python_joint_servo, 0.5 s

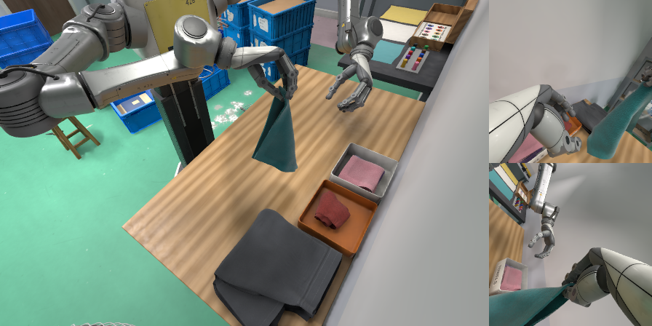R joints 80 62 -74 131 31 -43 41, 620 -23 1238, 59 15 -79, 30 87 39, 0, tips 18 45 134, 26 59 136, 6 59 135, -11 53 132. L joints 89 76 -117 108 34 17 116, 640 189 1117, -19 -78 -60, -97 24 0, 39, tips 14 -23 134, 25 -78 136, 6 -78 135, -11 -79 131. Torso joints 804. Base. Camera 955 -396 1601, -51 36 -78, 64 76 -7
right.servo_j([1.396, 1.082, -1.290, 2.281, 0.534, -0.746, 0.715])
right.gripper.move(0.000)
right.move_thumb(0.018, 0.045, 0.134)
right.move_index(0.026, 0.059, 0.136)
right.move_middle(0.006, 0.059, 0.135)
right.move_ring(-0.011, 0.053, 0.132)
left.servo_j([1.556, 1.334, -2.035, 1.881, 0.600, 0.297, 2.024])
left.gripper.move(0.039)
left.move_thumb(0.014, -0.023, 0.134)
left.move_index(0.025, -0.078, 0.136)
left.move_middle(0.006, -0.078, 0.135)
left.move_ring(-0.011, -0.079, 0.131)
torso.move(0.804)
base.move(0.000, 0.000, 0.000)

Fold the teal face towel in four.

right.servo_j([1.465, 0.987, -1.295, 2.297, 0.562, -1.105, 0.911])
right.move_thumb(0.020, 0.060, 0.128)
right.move_index(0.022, 0.046, 0.131)
right.move_middle(0.007, 0.056, 0.133)
left.servo_j([1.452, 1.361, -1.905, 1.943, 0.648, 0.201, 1.967])
left.move_thumb(0.014, -0.024, 0.134)
left.move_ring(-0.011, -0.078, 0.131)
